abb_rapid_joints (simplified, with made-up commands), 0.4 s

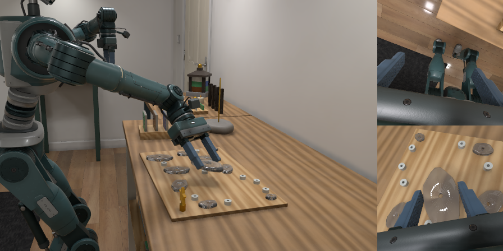R joints 68 85 -90 107 -145 77 105, 413 -580 66, 26 -65 -71, -93 -38 1, 57. L joints 102 51 -75 131 -69 103 -97, 309 170 250, 0 0 -100, 0 -100 0, 110. Torso joints 413. Base. Camera 19 -1359 387, 39 89 -25, 92 -39 2
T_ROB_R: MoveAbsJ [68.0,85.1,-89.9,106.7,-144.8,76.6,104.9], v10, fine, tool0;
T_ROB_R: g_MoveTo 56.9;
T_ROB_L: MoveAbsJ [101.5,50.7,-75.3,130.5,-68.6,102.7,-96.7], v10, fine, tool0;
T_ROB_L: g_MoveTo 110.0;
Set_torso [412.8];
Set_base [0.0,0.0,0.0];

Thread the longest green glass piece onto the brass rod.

T_ROB_R: MoveAbsJ [72.4,80.7,-84.7,111.5,-142.8,78.1,91.9], v300, fine, tool0;
T_ROB_R: g_MoveTo 43.7;
Set_base [0.0,-0.1,0.0];
